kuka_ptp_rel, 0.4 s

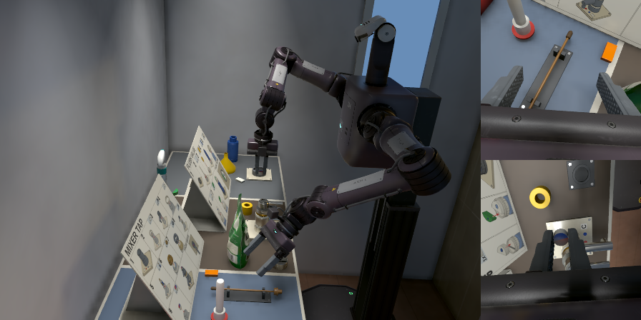R joints 112 13 -110 104 -70 17 93, 422 -7 200, 0 0 -100, -100 5 0, 17. L joints 23 95 -63 125 -10 -46 -66, 445 415 107, 66 27 -70, 37 -93 0, 90. Torso joints 761. Base. Camera 501 1371 860, 0 -91 -41, -100 -2 4

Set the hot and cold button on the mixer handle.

R: PTP_REL {A1 -2.72, A2 -15.71, A3 1.24, A4 -12.26, A5 0.72, A6 1.51, A7 12.14}
R: GRIP(12.8)
L: PTP_REL {A1 -0.12, A2 -0.20, A3 -0.09, A4 -0.06, A5 0.29, A6 -0.19, A7 -0.27}
SET_torso({t1 1.7})
